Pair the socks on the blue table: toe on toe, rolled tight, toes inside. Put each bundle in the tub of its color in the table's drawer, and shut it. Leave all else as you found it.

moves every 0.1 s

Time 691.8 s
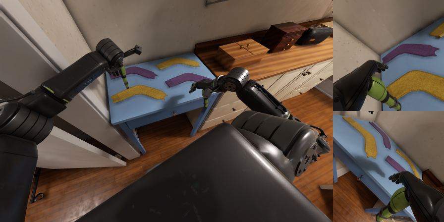C557 R544614343500600500446500584096t515488623i521606624m504606625r487607622l472604602e613591277 L447600362500600499553499415096t515512623i521394624m504394625r487393622l472396602e417559277

R499501499 L499501499
hold
R497500500
R493500500500499501500e497503505 L500500499
R489501501499499502500e495506507
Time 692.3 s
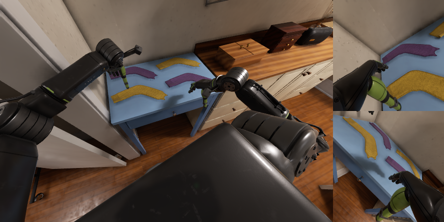C557 R543614343499600499446500584096t515488623i521606624m504606625r487607622l472604602e613591279 L446600362500600499553499415096t515512623i521394624m504394625r487393622l472396602e417560277

R485501501499498503500e493507511
R481500502499498503500e492507514
R477499503499497504500e489508518
R474498503499497504500e488507520
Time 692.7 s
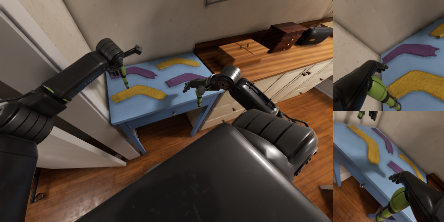C557 R534614344494600497443499582096t515488623i521606624m504606625r487607622l472604602e609594285 L447599362500600499553499415096t515512623i521394624m504394625r487393622l472396602e417559277

R472498502498496504500e486507522
R471496503499496503500e485505525
R470495503499496502500e484504527
R470494503499495502500e483501527
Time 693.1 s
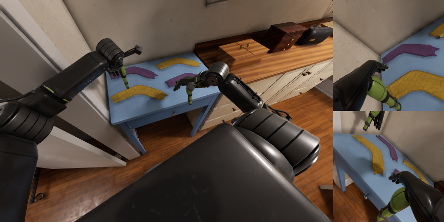C557 R522612346491599494438499579096t515488623i521606624m504606625r487607622l472604602e603596296 L447600362500600499553499415096t515512623i521394624m504394625r487393622l472396602e417559277

R471493502500495501500e484499527
R473492502501496500500e484496527
R475491503501496500500e484494526
R477491503501496499500e485491525
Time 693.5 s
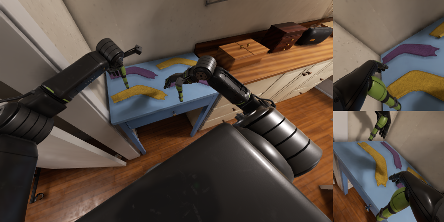C557 R510609347491599494433498574096t515488623i521606624m504606625r487607622l472604602e595595309 L447599362500600499553499415096t515512623i521394624m504394625r487393622l472396602e417559277

R480492502501497498500e487489523
R483492503502498498500e488488521
R486492503502498498500e490488518
R488493503502499498500e491488516
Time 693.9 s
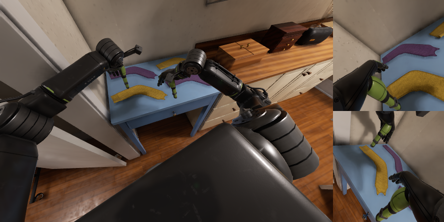C557 R502605349495600496430499571096t515488623i521606624m504606625r487607622l472604602e590589318 L447600362500600499553499415096t515512623i521394624m504394625r487393622l472396602e417559277

R491493503503499497500e492488514
R493495502e494489511
R495496502502500498500e496491508
R497497501e496493506
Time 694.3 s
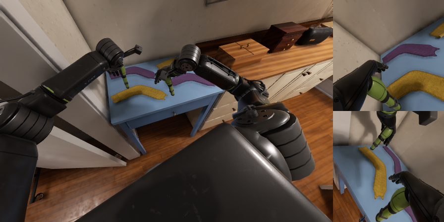C557 R499603351499600499429500571096t515488623i521606624m504606625r487607622l472604602e587585323 L447600362500600499553499415096t515512623i521394624m504394625r487393622l472396602e417559277

R498497500501500499500e498496504
R499499499e499498502
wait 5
R500501498
hold
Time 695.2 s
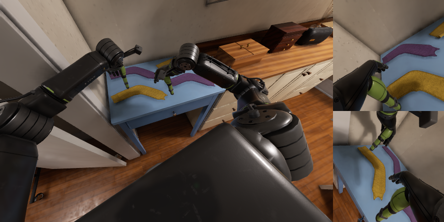C557 R499602351500600500429500571096t515488623i521606624m504606625r487607622l472604602e586584325 L447600362500600499553499415096t515512623i521394624m504394625r487393622l472396602e417559277

hold
hold
B500493499
B499482497
R502501500 B499470495
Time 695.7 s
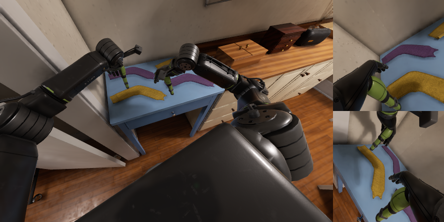C557 R499602351501600500429500571096t515488623i521606624m504606625r487607622l472604602e588584325 L447600362501600499553499415096t515512623i521394624m504394625r487393622l472396602e419559277

B498461493
B498454492
B498451491
B498452491
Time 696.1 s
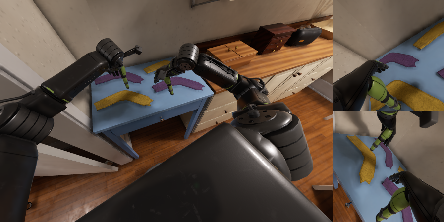C557 R499602351500600500429500571096t515488623i521606624m504606625r487607622l472604602e589584326 L447600362501600499553499415096t515512623i521394624m504394625r487393622l472396602e420559278

B497456492
B498463494
B499473495
B499484497
